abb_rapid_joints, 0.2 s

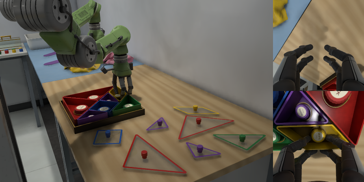R joints -43 2 29 65 141 117 94, 395 94 35, -1 0 -100, 1 100 0, 40, tips 18 -28 147, 18 28 147, -18 11 141, -18 -11 141. L joints 38 -12 60 58 130 134 -138, 411 454 135, 0 0 -100, 63 -78 0, 30, tips 18 23 146, 18 -23 146, -18 -23 147, -18 23 147. Torso joints 803. Base. Camera 2 -852 444, 41 84 -36, 89 -45 -5
T_ROB_R: MoveAbsJ [-42.6,1.8,28.7,64.9,140.8,117.5,93.7], vmax, fine, tool0;
T_ROB_R: g_MoveTo 39.8;
T_ROB_R: Set_thumb [18.4,-28.0,146.6];
T_ROB_R: Set_index [18.4,27.9,146.9];
T_ROB_R: Set_middle [-18.4,10.8,141.0];
T_ROB_R: Set_ring [-18.4,-10.9,141.0];
T_ROB_L: MoveAbsJ [37.8,-12.2,60.1,57.9,130.3,134.1,-138.5], vmax, fine, tool0;
T_ROB_L: g_MoveTo 29.9;
T_ROB_L: Set_thumb [18.2,23.0,146.2];
T_ROB_L: Set_index [18.4,-22.9,146.5];
T_ROB_L: Set_middle [-18.4,-22.7,146.7];
T_ROB_L: Set_ring [-18.4,22.8,146.7];
Set_torso [802.8];
Set_base [0.0,0.0,0.0];

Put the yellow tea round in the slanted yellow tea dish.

T_ROB_R: MoveAbsJ [-42.6,1.3,29.8,65.4,139.8,119.4,92.6], vmax, fine, tool0;
T_ROB_R: g_MoveTo 36.6;
T_ROB_R: Set_thumb [18.4,-25.6,146.5];
T_ROB_R: Set_index [18.4,26.6,146.9];
T_ROB_R: Set_middle [-18.4,14.0,141.9];
T_ROB_R: Set_ring [-18.4,-13.9,141.9];
T_ROB_L: g_MoveTo 30.4;
T_ROB_L: Set_thumb [18.2,23.2,146.3];
T_ROB_L: Set_index [18.4,-23.3,146.4];
T_ROB_L: Set_middle [-18.4,-23.1,146.8];
T_ROB_L: Set_ring [-18.4,23.2,146.7];
Set_base [-0.1,0.0,0.0];
